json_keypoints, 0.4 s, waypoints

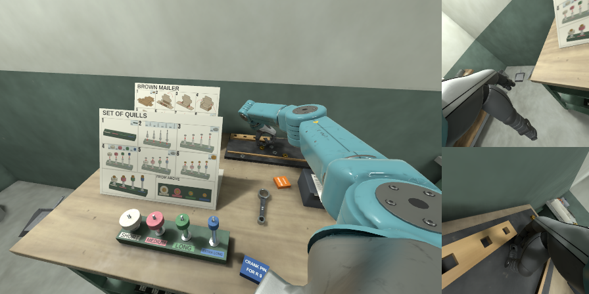R 462 -683 834, 0 0 -100, -59 -81 0, 6, tips 17 31 107, 18 60 108, 6 43 75. L 516 236 1001, 0 0 -100, -100 0 0, 96, tips 15 12 123, 21 -106 124, 4 -106 125. Base. Head -46 36. Camera 157 -62 1309, 56 -58 -59, -72 -70 0
{"right": {"points": [461.7, -682.9, 954.0, 469.5, -672.3, 834.0, 454.0, -693.4, 834.0], "thumb": [17.4, 30.6, 106.7], "index": [18.0, 60.1, 108.5], "middle": [6.3, 43.4, 74.6]}, "left": {"points": [515.9, 235.8, 1120.7, 458.1, 235.5, 1000.6, 574.1, 235.6, 1000.8], "thumb": [15.2, 12.0, 123.1], "index": [21.2, -105.7, 124.2], "middle": [4.1, -106.2, 125.3]}, "base": [0.0, 0.0, 0.000], "head": [-0.799, 0.635]}

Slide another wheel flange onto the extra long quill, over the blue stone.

{"right": {"points": [460.3, -679.0, 967.3, 465.6, -670.4, 847.3, 455.0, -687.3, 847.3], "thumb": [18.0, 33.8, 105.1], "index": [19.0, 55.9, 106.2], "middle": [6.3, 43.4, 71.6]}, "left": {"points": [516.2, 235.6, 1120.6, 458.2, 235.5, 1000.6, 574.2, 235.5, 1000.6]}, "base": [0.6, -0.3, -0.001], "head": [-0.796, 0.635]}
